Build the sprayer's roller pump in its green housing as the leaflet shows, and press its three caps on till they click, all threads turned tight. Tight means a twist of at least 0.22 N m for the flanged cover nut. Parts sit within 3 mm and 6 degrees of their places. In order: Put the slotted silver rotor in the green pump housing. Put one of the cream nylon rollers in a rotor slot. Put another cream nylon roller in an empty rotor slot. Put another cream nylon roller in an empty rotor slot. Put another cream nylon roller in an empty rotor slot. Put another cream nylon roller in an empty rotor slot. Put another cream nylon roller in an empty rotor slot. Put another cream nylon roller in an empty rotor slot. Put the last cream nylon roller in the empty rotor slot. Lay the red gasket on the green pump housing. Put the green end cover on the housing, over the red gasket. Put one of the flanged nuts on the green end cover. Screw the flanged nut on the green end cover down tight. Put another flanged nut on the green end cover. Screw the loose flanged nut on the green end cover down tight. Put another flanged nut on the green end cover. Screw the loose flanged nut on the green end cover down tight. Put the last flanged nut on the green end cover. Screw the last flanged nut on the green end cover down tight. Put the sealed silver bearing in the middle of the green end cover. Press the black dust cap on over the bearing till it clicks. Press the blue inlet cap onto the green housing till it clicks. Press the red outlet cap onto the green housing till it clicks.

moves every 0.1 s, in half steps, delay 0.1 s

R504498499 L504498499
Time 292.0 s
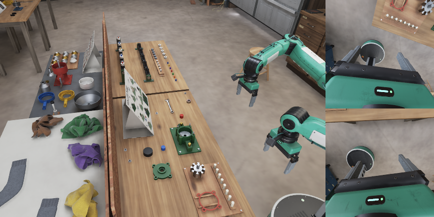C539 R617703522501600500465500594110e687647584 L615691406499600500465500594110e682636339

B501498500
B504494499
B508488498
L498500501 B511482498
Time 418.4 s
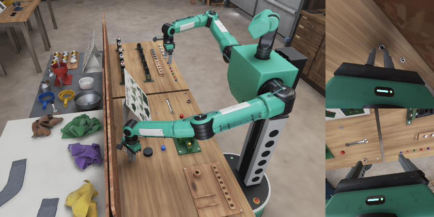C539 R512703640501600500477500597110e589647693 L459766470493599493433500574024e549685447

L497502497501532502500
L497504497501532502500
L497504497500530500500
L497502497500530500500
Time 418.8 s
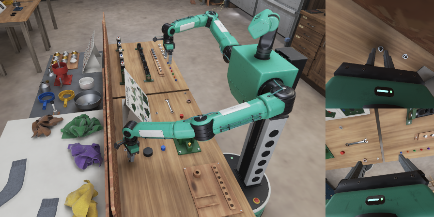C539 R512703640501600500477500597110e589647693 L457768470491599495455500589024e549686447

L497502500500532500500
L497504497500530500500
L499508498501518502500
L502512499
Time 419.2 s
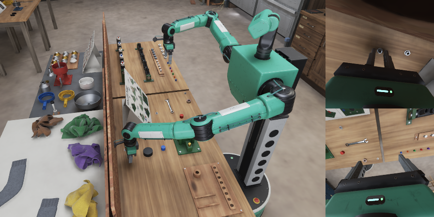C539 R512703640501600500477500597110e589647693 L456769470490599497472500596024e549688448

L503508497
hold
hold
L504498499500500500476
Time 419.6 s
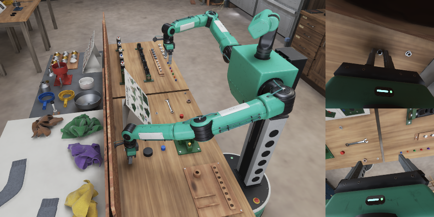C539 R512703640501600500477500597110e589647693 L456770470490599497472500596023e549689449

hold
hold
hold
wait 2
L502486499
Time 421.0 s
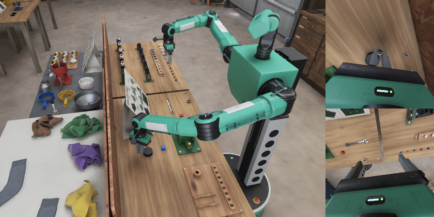C539 R512703640501600500477500597110e589647693 L475759477497599490404500527012e552674435

L564476525500408500500
L564476525502408499500
L564476525500406500500
L566476526499406498500
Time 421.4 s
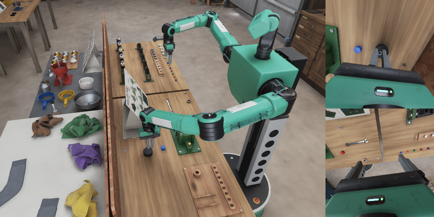C539 R512703640501600500477500597110e589647693 L489754482504599490409499458012e554669430

Re497494497 L564476527499408498500e509480485
L563474526500408500500e509478485
L563476526500408500500e513482479
L563476526500408500500e513484479
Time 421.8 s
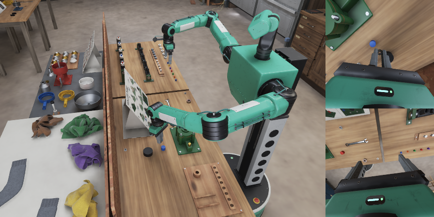C539 R512703640501600500477500597110e589647693 L502749489509599495459499409012e557665425

L563478526500408500500e513480481
L561476527500408500500e513478484
L561476527502406499500e514478483
L563480526502406499500
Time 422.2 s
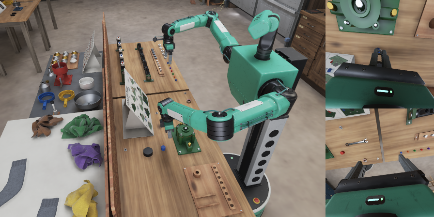C539 R512703640501600500477500597110e589647693 L516744495509600503529500404012e561659421

L563484526500408500500
L560496526499410498500
L553508524499416498500
L531512513500448500500
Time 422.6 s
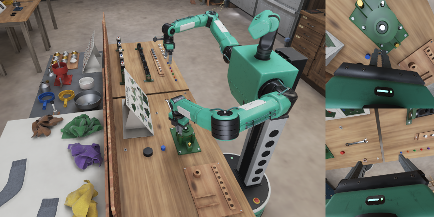C539 R512703640501600500477500597110e589647693 L529744501506600508583500444012e563656418

L510510502500482500500
hold
hold
hold
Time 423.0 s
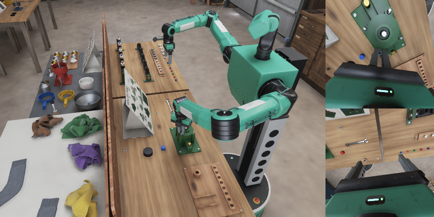C539 R512703640501600500477500597110e589647693 L530745501505599508587500451012e563656418

hold
hold
hold
hold
hold
L502500499
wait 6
L502504499
L502510499498500504500
L504514499
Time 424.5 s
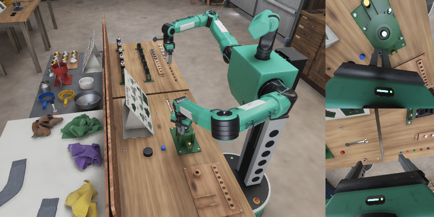C539 R512703640501600500477500597110e589647693 L529746501505600508587500451012e563657418

L504516499
hold
L503504497
L503502497
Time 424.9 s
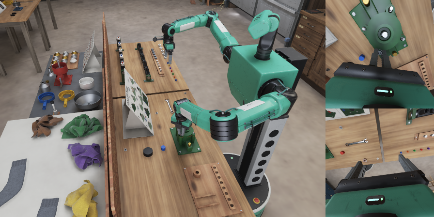C539 R512703640501600500477500597110e589647693 L529749501504600508587501451012e562658419

hold
L503502497500500500510
hold
hold
L503496500500500500500
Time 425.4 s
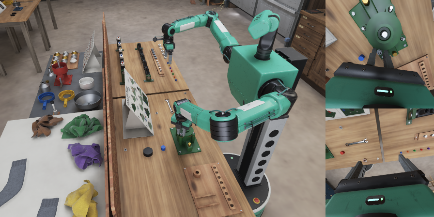C539 R512703640501600500477500597110e589647693 L529749501504600508587500451022e562658419

L503496500498500501500
L500498497491498505500
L500498497486496509500
Le490484519
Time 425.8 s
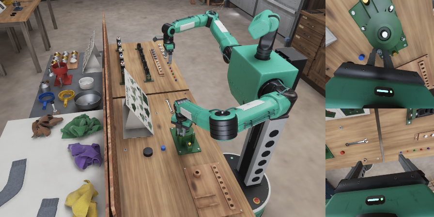C539 R512703640501600500477500597110e589647693 L529749501501600503587500452022e561656421

L503498497497498503500
L502498496
hold
L502498499500500500478
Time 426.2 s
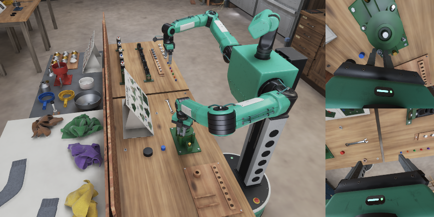C539 R512703640501600500477500597110e589647693 L529749501499600500588501453022e560655422

hold
hold
hold
L503498497500508500500
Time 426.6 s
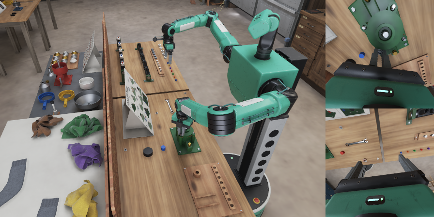C539 R512703640501600500477500597110e589647693 L529749501499600500588501453012e560655422

L503498497500544500500
L503498497500582500500
L503498497500598500500
L503498497500600500500e500498500
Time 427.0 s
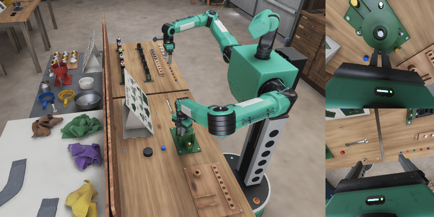C539 R512703640501600500477500597110e589647693 L529749501500600500560500420012e560656422

L503498497501600502500
L503498497501600502500
L503498497500602500500
L503498497500602500500e497500505
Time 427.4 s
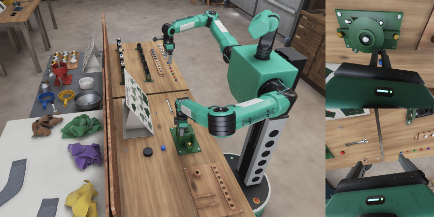C539 R512703640501600500477500597110e589647693 L529749501500600500487500401012e561656422

L503498497501600502500
L503498497501600502500
L503498497500600500500
L503498497500602500500e498498504
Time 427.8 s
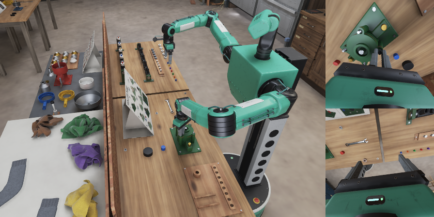C539 R512703640501600500477500597110e589647693 L529749501499600500421500439012e561657421

L503498497500602500500
L503498497500600500500
L503498497500600500500
L503498497500602500500e497498505
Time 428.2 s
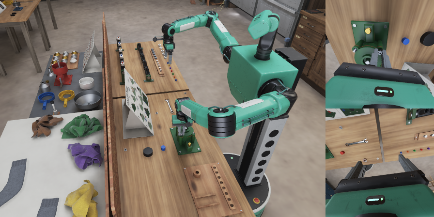C539 R512703640501600500477500597110e589647693 L529749501500600500402500521012e561657421

L503498497501602502500
L503498497500600500500
L503498497500600500500
L503498497500602500500e498498504
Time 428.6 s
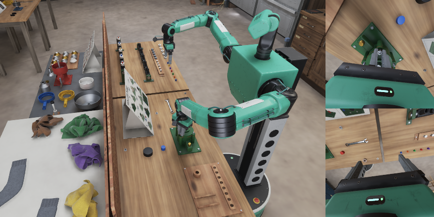C539 R512703640501600500477500597110e589647693 L529749501500600500438499578012e561657421

L503498497498602501500
L503498497498600501500
L503498497500600500500
L503498497500600500500e498498501
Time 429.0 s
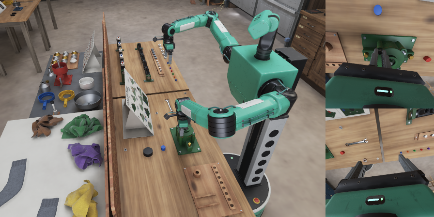C539 R512703640501600500477500597110e589647693 L529749501499600500511500599012e561657421

L503498497500602500500
L503498497500594500500
L503498497500558500500
hold
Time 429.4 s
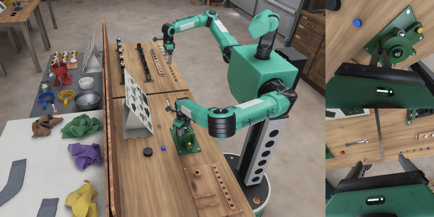C539 R512703640501600500477500597110e589647693 L529749501500600500573500568012e561657421

hold
L503498497500500500500
hold
L503498497500500500510
L503498497500498500508
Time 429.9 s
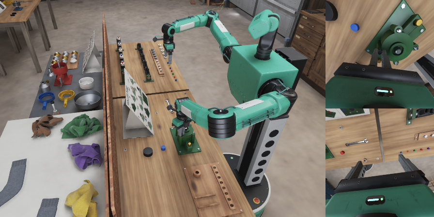C539 R512703640501600500477500597110e589647693 L529749501500600500576500565012e561657421

hold
hold
L503500500501494502500
L503500500500456500500e497498505
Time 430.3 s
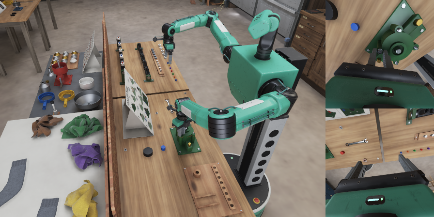C539 R512703640501600500477500597110e589647693 L529749501500600500575500566020e561658421

L502498499500416500500
L502498499500398500500
L503498497500396500500e498498504
L502498499500396500500
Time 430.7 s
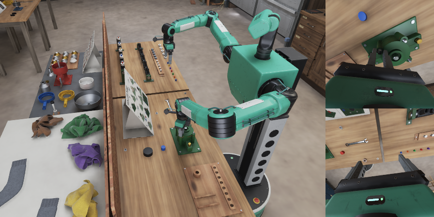C539 R512703640501600500477500597110e589647693 L529749501500600500521500598020e561657421

L503498500500396500500
L503500500500396500500e498500501
L502498499500396500500
L502498499500396500500
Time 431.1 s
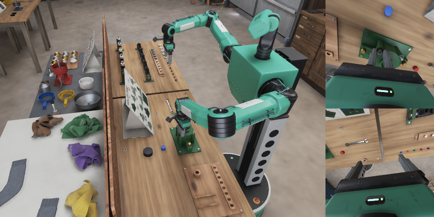C539 R512703640501600500477500597110e589647693 L529749501500600500445500583020e560657422

L503498497500394500500e500500500
L503498497500396500500
L503498500500396500500
L503500500501396502500e500496500
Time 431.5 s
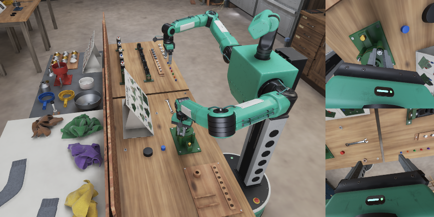C539 R512703640501600500477500597110e589647693 L529749501500600500402500518020e561657421

L503500497501396502500
L503498497500396500500
L503498497499396498500e497498505
L502498499500396500500
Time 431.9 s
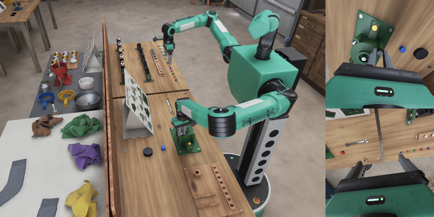C539 R512703640501600500477500597110e589647693 L529749501500600500419500441020e561656422

L502498499500396500500
L502498499500396500500
L502498499500396500500e498496504
L504500499500396500500
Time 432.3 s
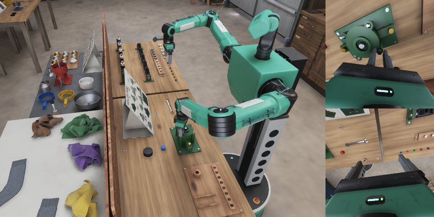C539 R512703640501600500477500597110e589647693 L529749501500600500496500400020e561656422

L504498499500396500500
L502498499500396500500e498500501
L502498499500396500500
L502498499500396500500
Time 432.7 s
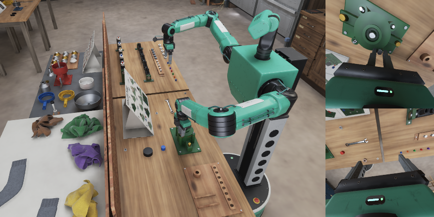C539 R512703640501600500477500597110e589647693 L529749501499600501562501421020e561656422

L503500497500402500500e498498504
L503500497500440500500
L502498499500480500500
hold
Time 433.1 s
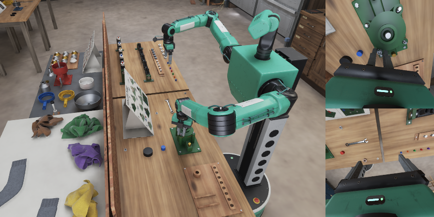C539 R512703640501600500477500597110e589647693 L529749501499600500594501467020e561655422

hold
L504498499500500500480
hold
hold
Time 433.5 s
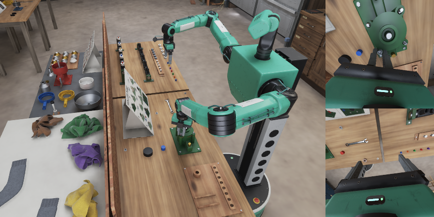C539 R512703640501600500477500597110e589647693 L529749501499600500595501468012e560655422

hold
L504498499500508500500
L504498499500546500500
L504498499500584500500
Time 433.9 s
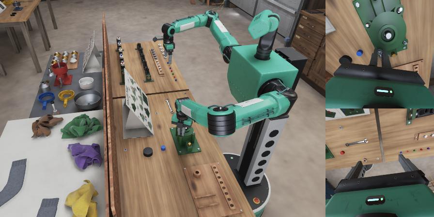C539 R512703640501600500477500597110e589647693 L529749501499600500589501454012e561655422

L504498499500602500500e498502501
L504498499500606500500
L504498499500606500500
L504498499500606500500e498502501
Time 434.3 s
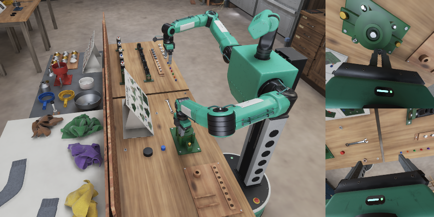C539 R512703640501600500477500597110e589647693 L529749501499600500530500405012e560656422

L504498499500606500500
L504498499500606500500
L503498497500604500500e500500500
L503498497500604500500
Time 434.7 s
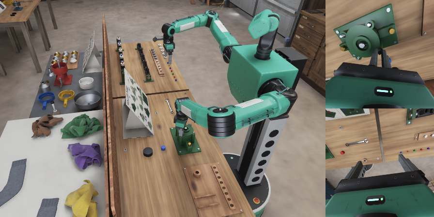C539 R512703640501600500477500597110e589647693 L529749501499600500452500412012e560656422

L503498497500606500500
L503498497500606500500e498504501
L503498497500604500500
L503498497500604500500e498500501
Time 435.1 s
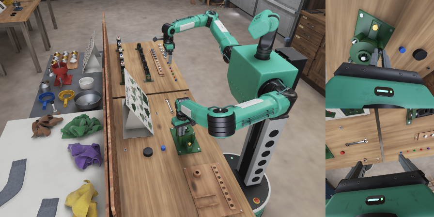C539 R512703640501600500477500597110e589647693 L529749501499600500403499475012e561657422

L503498497500604500500
L503498497500604500500
L503498497500604500500e500498500
L503498497500604500500
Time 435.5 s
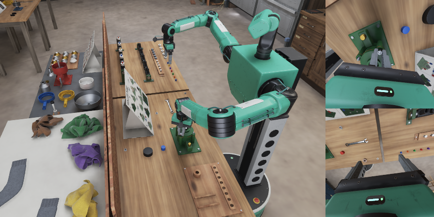C539 R512703640501600500477500597110e589647693 L529750501499600500415499552012e561657422

L503498497500604500500
L503498497500604500500
L503498497500604500500e498500501
L503498497500604500500
